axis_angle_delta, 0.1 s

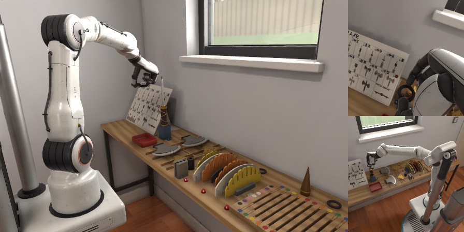R 546 444 316, 0 36 -93, 100 7 3, 19, tips 24 39 155, 24 94 157, 9 64 89, -14 61 80, -31 59 73. Base. Camera -50 -785 555, 51 81 -29, 84 -55 -4

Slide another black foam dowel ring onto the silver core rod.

position: 2.8 -2.0 4.1; rotation: -0.07 0.05 -1.00 8.5; gripper: 0.4; thumb: 0.0 0.6 -0.2; index: 0.1 -0.6 -0.2; middle: 0.0 0.0 0.1; ring: 0.0 0.0 -0.1; little: 0.1 -0.1 0.1
base: 0.0 0.0 0.0
